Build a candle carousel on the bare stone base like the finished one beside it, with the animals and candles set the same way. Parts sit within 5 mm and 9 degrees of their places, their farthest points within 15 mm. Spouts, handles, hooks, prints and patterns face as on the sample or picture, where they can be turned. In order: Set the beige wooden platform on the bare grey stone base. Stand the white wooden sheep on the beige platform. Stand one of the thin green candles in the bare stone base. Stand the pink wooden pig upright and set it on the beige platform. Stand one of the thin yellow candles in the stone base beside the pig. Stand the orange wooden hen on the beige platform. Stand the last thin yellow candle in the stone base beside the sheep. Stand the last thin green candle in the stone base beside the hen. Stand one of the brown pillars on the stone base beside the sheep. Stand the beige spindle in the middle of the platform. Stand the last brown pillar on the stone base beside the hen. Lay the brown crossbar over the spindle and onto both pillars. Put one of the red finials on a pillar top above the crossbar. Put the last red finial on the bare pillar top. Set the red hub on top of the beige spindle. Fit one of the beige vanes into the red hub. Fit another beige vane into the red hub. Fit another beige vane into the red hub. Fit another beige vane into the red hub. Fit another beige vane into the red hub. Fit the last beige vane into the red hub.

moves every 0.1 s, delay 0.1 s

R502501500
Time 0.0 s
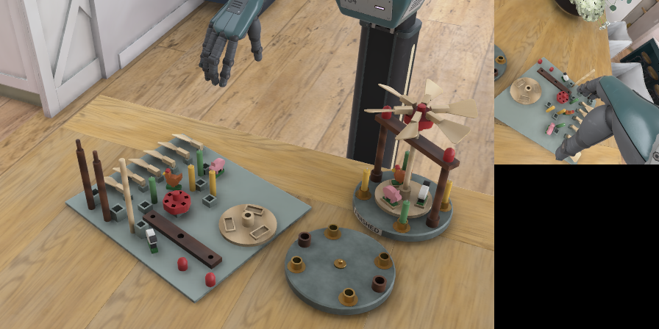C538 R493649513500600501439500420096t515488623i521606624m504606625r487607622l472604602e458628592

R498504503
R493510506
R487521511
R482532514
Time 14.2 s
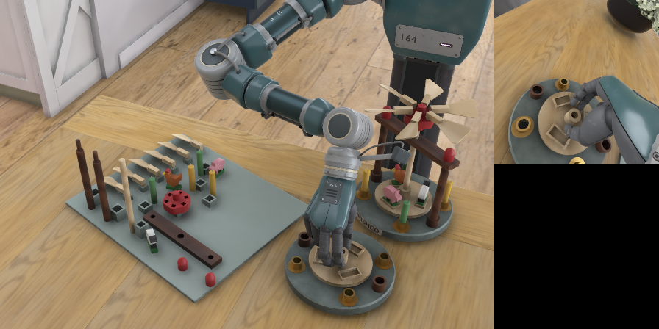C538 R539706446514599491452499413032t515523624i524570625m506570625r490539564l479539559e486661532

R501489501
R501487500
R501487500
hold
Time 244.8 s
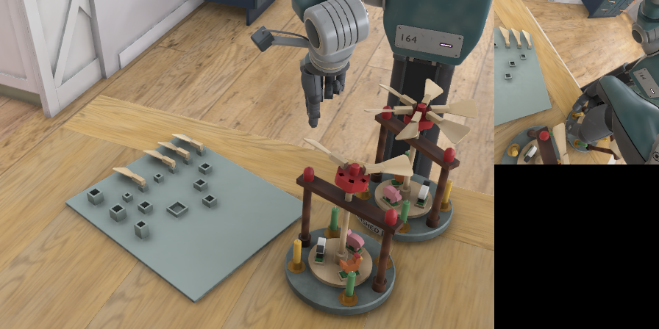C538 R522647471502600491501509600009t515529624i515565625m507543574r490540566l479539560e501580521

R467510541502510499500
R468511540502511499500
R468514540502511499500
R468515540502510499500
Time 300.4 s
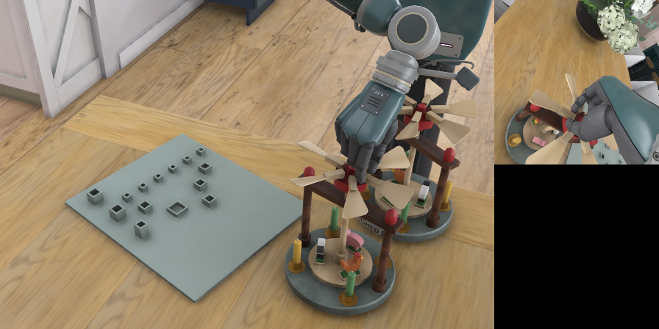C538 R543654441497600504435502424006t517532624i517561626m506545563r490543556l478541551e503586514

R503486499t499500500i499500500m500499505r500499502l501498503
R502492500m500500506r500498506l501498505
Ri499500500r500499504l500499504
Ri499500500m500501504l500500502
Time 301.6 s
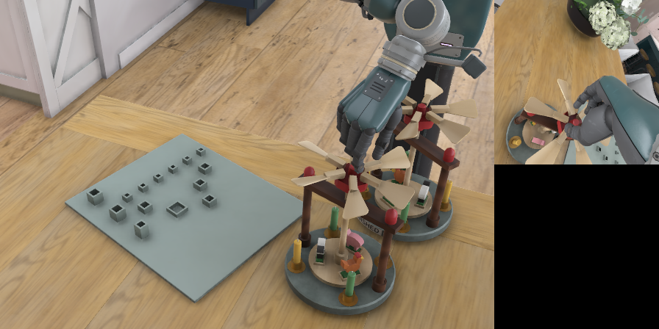C538 R544649440498600504428502431017t515525624i515569626m506544573r490540566l479539559e506582515

R501499501500507500500
R501500501500507500500
R501500502500507501500
R500500502500507501500
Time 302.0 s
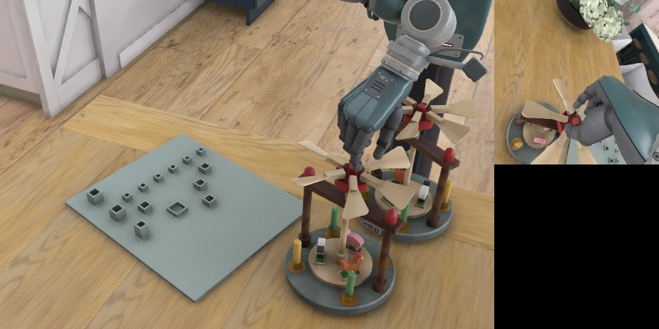C538 R543648441499600504421502439017t515524624i515570626m506544574r490540566l478539559e508582513

R500500501499508500500
R500500501499508500500
R500500502500509500500
R501500502500510500500
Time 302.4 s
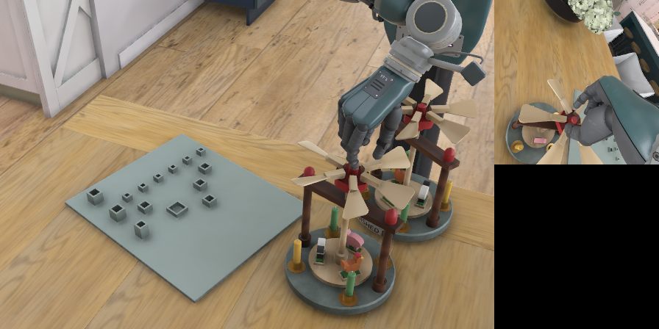C538 R543648441499600504414501449017t515524624i515570626m506544574r490540566l478539559e510581512

R501501502500510500500
R500501502500510500500
R499500502500511500500
R500500502499512500500
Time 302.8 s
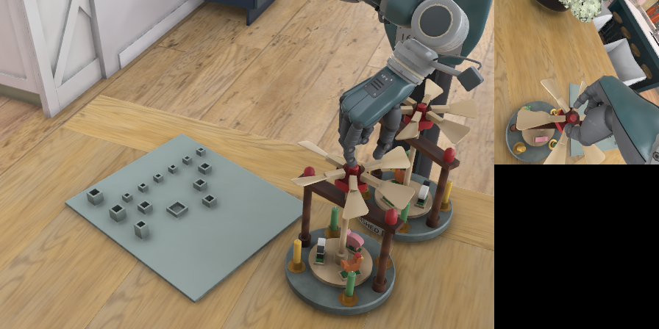C538 R542648442500600504407501463017t515524624i515570626m506544574r490540566l478539559e512581510

R500501502499512500500
R500501502500512500500
R500501502500512501500
R500501502500513501500
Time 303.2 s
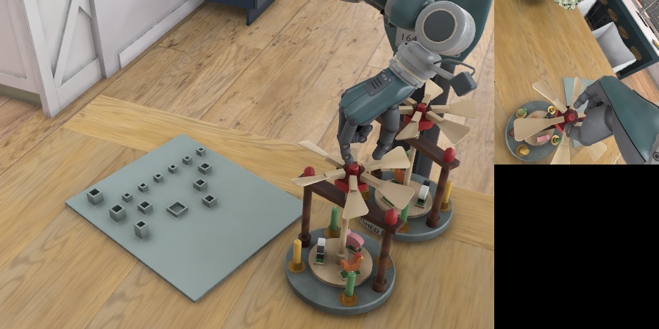C538 R542648442501600503402501481017t515524624i515570626m506544574r490540566l478539559e515582508

R500501502500512500500
R500501502500512500500
R499501502499511500500
R500501502499511500500
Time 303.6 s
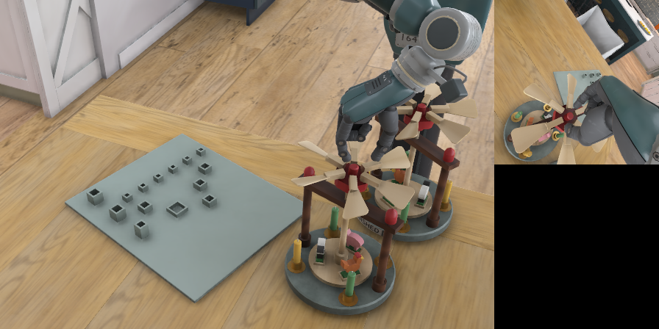C538 R541648443501600502400501499017t515524624i515570626m506544574r490540566l478539559e517583506

R500501502500511501500e508499497
R500501502500510501500
R501501502500510500500
R500501502500510500500
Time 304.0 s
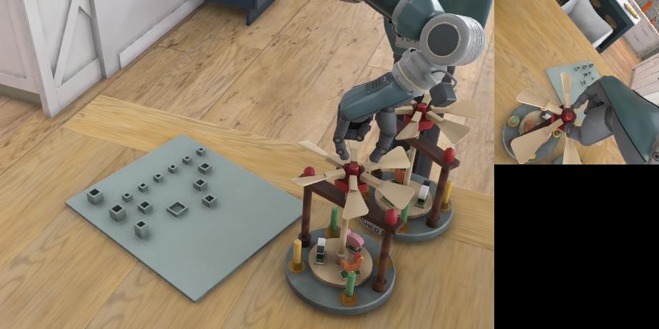C538 R541648443501600502401500515017t515524624i515570626m506544574r490540566l478539559e520583505

R500502501500509500500
R500502501499509500500
R501502502500508500500
R501501502500508501500
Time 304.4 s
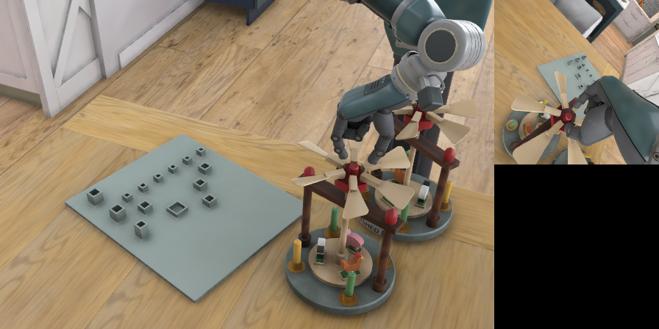C538 R540649444501600501404501529017t515524624i515570626m506544574r490540566l478539559e521584504

R501501501500508501500
R501502501500508500500
R500502501500508500500
R500501502500507500500
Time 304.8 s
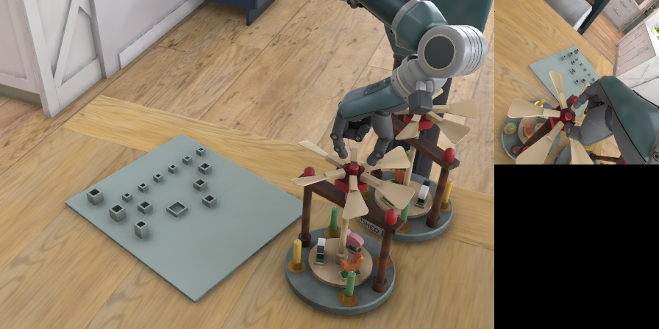C538 R540649444501600501408500540017t515524624i515570626m506544574r490540566l478539559e522585502

R501501502499507500500
R501502501499507501500
R501502501500506501500
R501502501500506500500
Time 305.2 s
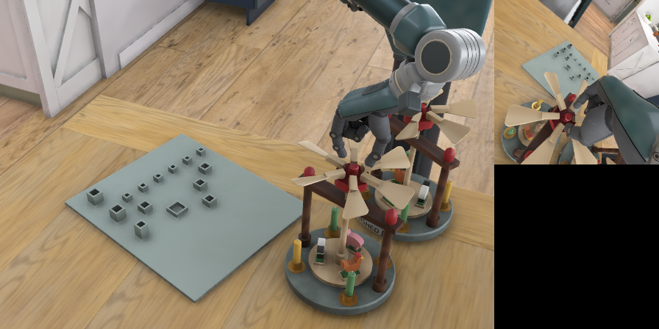C538 R539650444500600500413500550017t515524624i515570626m506544574r490540566l478539559e522586501

R501501501500506500500
R501501501500506500500
R502502501500506500500
R502502501500506500500
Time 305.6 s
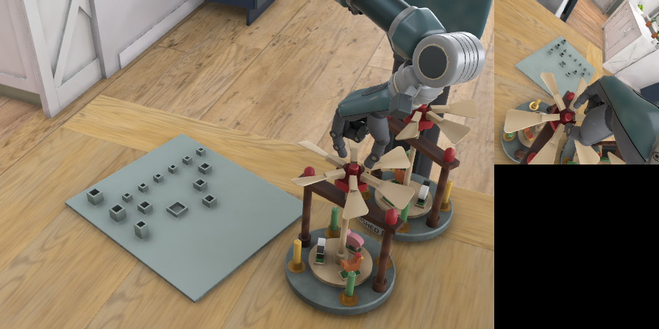C538 R539650444501600500418500558017t515524624i515570626m506544574r490540566l478539559e523587501

R501502501500505500500
R501503501500504500500
hold
R501501500
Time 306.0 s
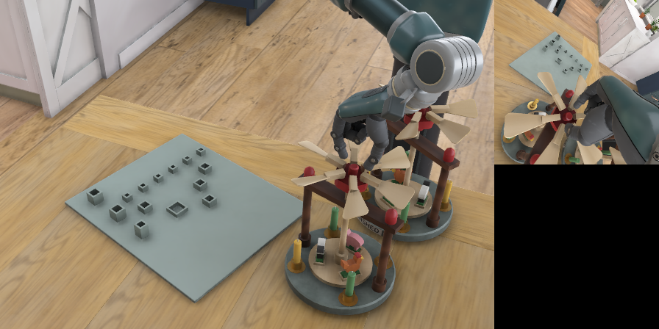C538 R540651444501600500422500563017t515524624i515570626m506544574r490540566l478539559e523589500

hold
hold
R500503501500500502500
R500505502501501503500
R501505502
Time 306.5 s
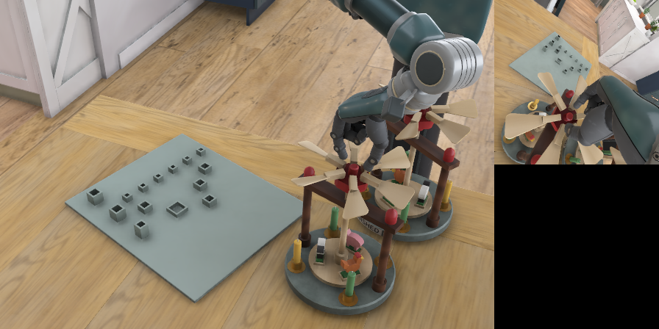C538 R539651444500600500422500563017t515524624i515570626m506544574r490540566l478539559e524589499

R501504501500502500500
R501502501500502500500
R501502501500502500500
R501503501
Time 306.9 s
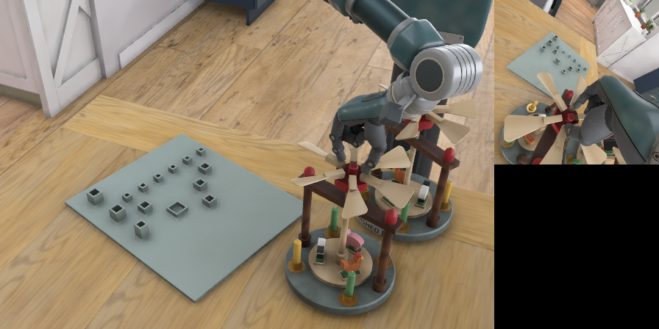C538 R539653445498600501424498565017t515524624i515570626m506544574r490540566l478539559e524590499

R501503501500502500500
hold
R501503501500501500500i500499499
R501503502500501500500
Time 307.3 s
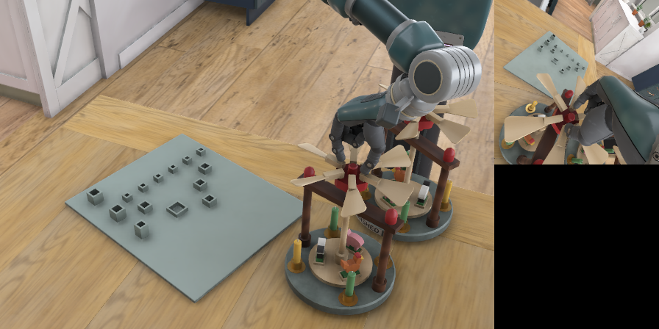C538 R539653445498600502426498567017t515524624i515570626m506544574r490540566l478539559e524590499

Ri500499500
hold
hold
R501503500499501500500
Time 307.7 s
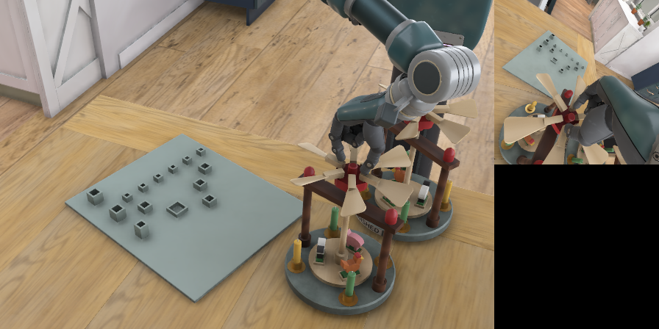C538 R539653445498600502427498568017t515524624i515569625m506544574r490540566l478539559e524590499

hold
R501503501498502500500
R502503501498502501500
R502504501498502501500
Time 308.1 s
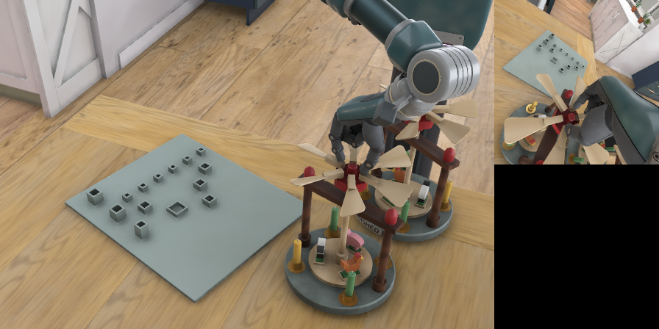C538 R538653445498600500428499569017t515524624i515569625m506544574r490540566l478539559e524590499

hold
R501504500
hold
Rt501500501
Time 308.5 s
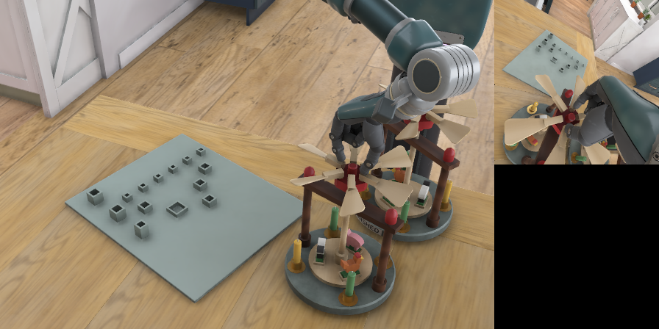C538 R538653445497600498429499571017t514524624i515569625m506544574r490540566l478539559e524590499

hold
hold
R501503501t502501500
R501501501
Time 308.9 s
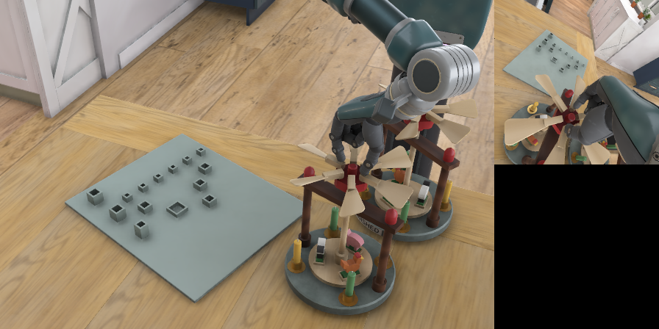C538 R538653445497600498429499571017t514524625i515569625m506544574r490540566l478539559e524590499

R501499501
R502497501
R502493501
R502491501499500500500t499500500
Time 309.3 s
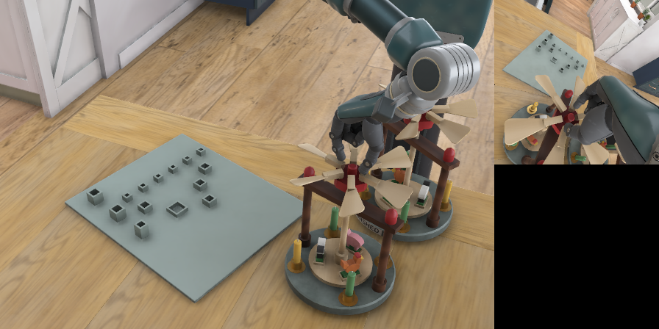C538 R539652445497600498429499570017t516525625i515569625m506544574r490540566l478539559e524590499

R501494501
hold
R501501501
hold
R501499501
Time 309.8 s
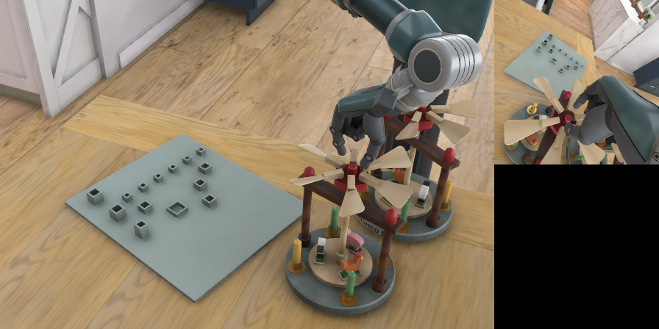C538 R539650445497600497429500570017t515525625i515569625m506544574r490540566l478539559e524588500

R501491501e505493501
R501480501t500498500i500502500e509486504
R502468501t500492500i500508500e516476508
R502459501t500487500i500513500e525468511
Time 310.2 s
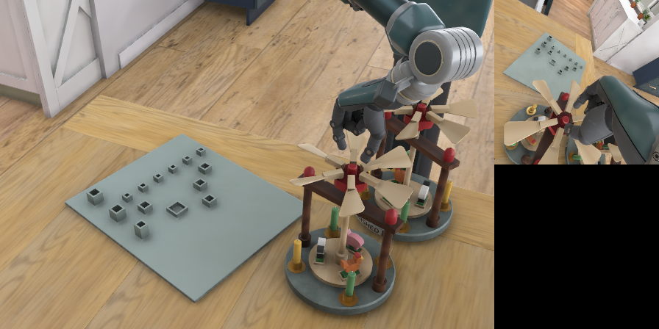C538 R538645445497600497429500571017t515524625i515570625m506544574r490540566l478539559e525585501

R502455501t500484500i500516500e531467513
R502456501t500482500i500517500e535470513
R502465501i500512500e532479509
R502476501e524487505
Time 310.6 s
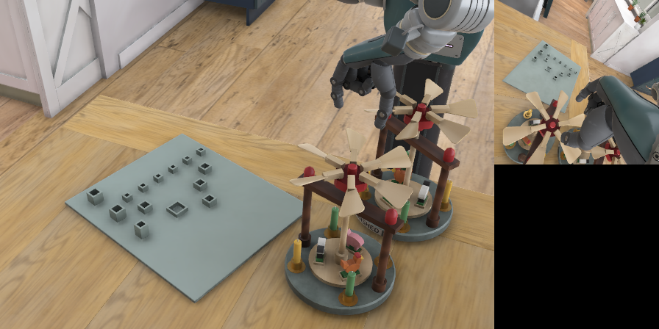C538 R538626445498600497429500570044t515507625i515588626m506544574r490540566l478539559e537572507

R501489501i500502500e514494502
Rt500499500
hold
hold
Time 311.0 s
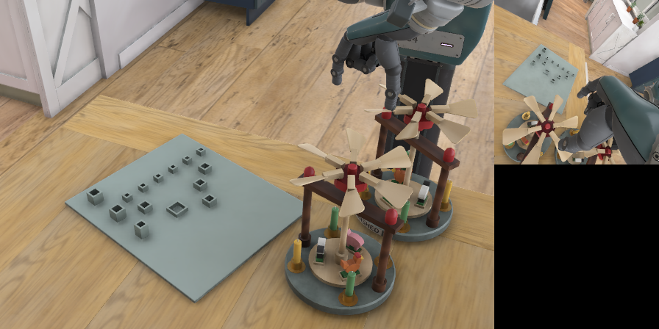C538 R539620445497600497429500570055t515499625i515594626m506544574r490540566l478539559e543568509

R501501501
hold
hold
hold
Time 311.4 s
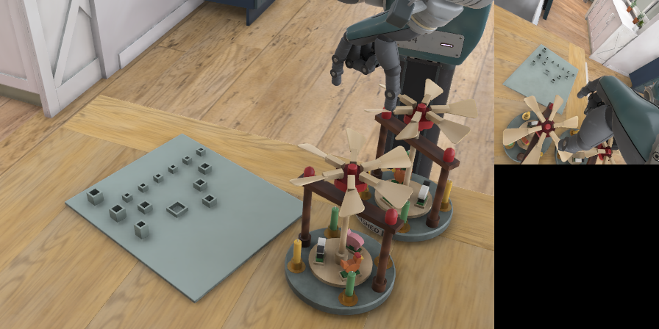C538 R539620445497600497429500570055t515499625i515595626m506544574r490540566l478539559e543568509

hold
hold
hold
hold
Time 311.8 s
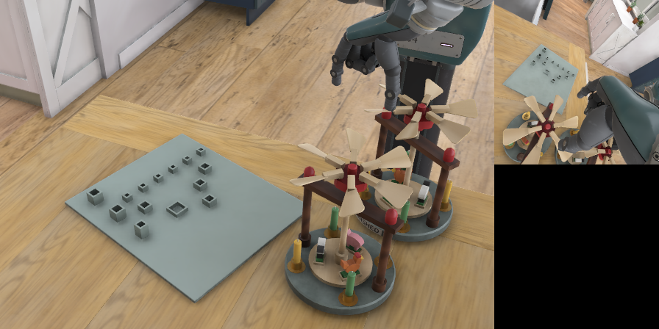C538 R539620445497600497429500570055t515499625i515595626m506544574r490540566l478539559e543568509

done
